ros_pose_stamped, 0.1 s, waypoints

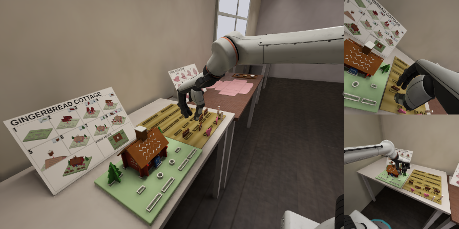R 579 -116 181, 0 -13 -99, 97 -24 3, 22, tips 21 45 177, 33 88 178, 9 88 178, -14 57 93, -31 56 84. Base. Camera 316 404 482, 51 -73 -46, -83 -55 -5
pose: {position: {x: 0.5787, y: -0.1163, z: 0.1812}, orientation: {x: 0.785, y: 0.616, z: -0.039, w: 0.053}}
gripper: {position: 0.0216}
thumb: {thumb_x: 0.0213, thumb_y: 0.0449, thumb_z: 0.1767}
index: {index_x: 0.0332, index_y: 0.0876, index_z: 0.1782}
middle: {middle_x: 0.0088, middle_y: 0.0881, middle_z: 0.1776}
ring: {ring_x: -0.0138, ring_y: 0.0571, ring_z: 0.0934}
little: {little_x: -0.0306, little_y: 0.0557, little_z: 0.0845}
base: {forward: 0.0000, left: 0.0000, turn_left: 0.000}

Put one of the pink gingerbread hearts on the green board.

pose: {position: {x: 0.5632, y: -0.1887, z: 0.1245}, orientation: {x: 0.772, y: 0.617, z: -0.102, w: 0.113}}
gripper: {position: 0.0215}
thumb: {thumb_x: 0.0208, thumb_y: 0.0448, thumb_z: 0.1763}
middle: {middle_x: 0.0087, middle_y: 0.0882, middle_z: 0.1777}
ring: {ring_x: -0.0139, ring_y: 0.0572, ring_z: 0.0928}
little: {little_x: -0.0303, little_y: 0.0558, little_z: 0.0843}
base: {forward: 0.0002, left: -0.0001, turn_left: 0.000}
